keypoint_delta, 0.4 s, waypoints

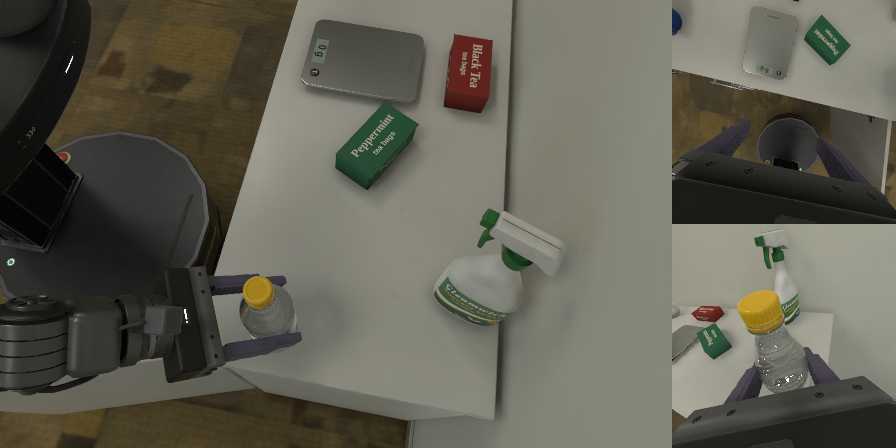R -50 574 134, 79 56 24, 29 0 -96, 62. L -151 404 589, 0 100 0, -18 0 -98, 110. Camera 1438, 3 91 40, 100 -3 0

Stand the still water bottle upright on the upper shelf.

R359507535475499523496499554 L500500500500500500500500500
